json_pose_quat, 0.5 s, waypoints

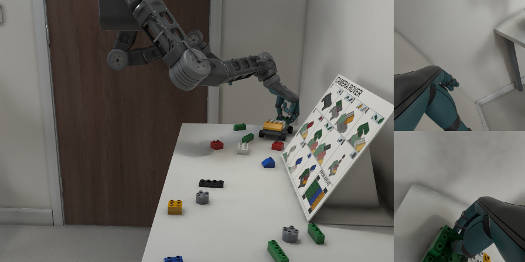R 574 -173 57, -2 -2 -100, 89 -45 -1, 10, tips 15 33 124, 24 58 126, 6 57 125, -10 43 56. L 362 231 121, 1 0 -100, -100 0 -1, 96, tips 15 12 123, 21 -106 124, 4 -106 125, -13 -107 122. Base. Camera 158 -1616 449, 6 96 -29, 100 -6 1
{"right": {"position": [0.574, -0.173, 0.057], "rotation": [0.002, 0.852, 0.523, -0.013], "gripper": 0.010, "thumb": [0.015, 0.033, 0.124], "index": [0.024, 0.058, 0.126], "middle": [0.006, 0.057, 0.125], "ring": [-0.010, 0.043, 0.056]}, "left": {"position": [0.362, 0.231, 0.121], "rotation": [0.004, -0.708, 0.706, -0.001], "gripper": 0.096, "thumb": [0.015, 0.012, 0.123], "index": [0.021, -0.106, 0.124], "middle": [0.004, -0.106, 0.125], "ring": [-0.013, -0.107, 0.122]}, "base": [0.000, 0.000, 0.000]}

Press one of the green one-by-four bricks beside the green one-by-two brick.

{"right": {"position": [0.574, -0.173, 0.055], "rotation": [0.000, 0.852, 0.523, -0.017], "gripper": 0.000, "thumb": [0.017, 0.052, 0.118], "index": [0.022, 0.049, 0.123], "middle": [0.005, 0.048, 0.121]}, "left": {"position": [0.361, 0.231, 0.120]}, "base": [-0.001, 0.000, 0.000]}
